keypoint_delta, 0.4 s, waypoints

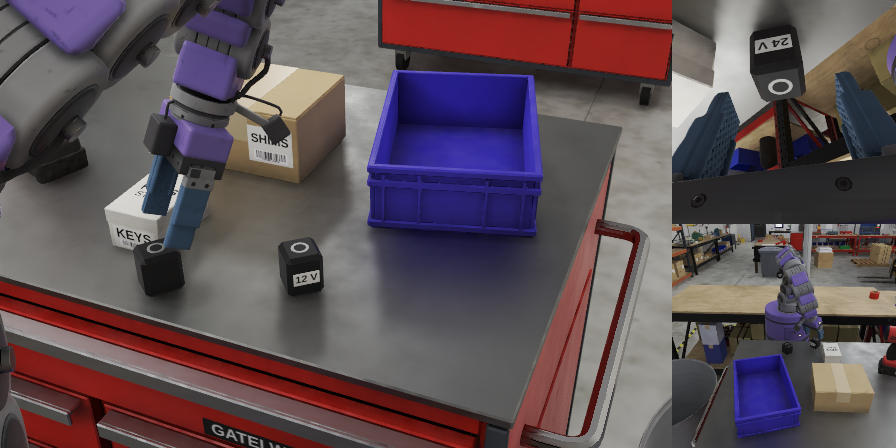R -198 493 797, -35 91 -20, 46 -2 -89, 73. Camera 578, -1 53 85, 100 2 0

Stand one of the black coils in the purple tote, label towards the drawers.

R476547489502501497498501505
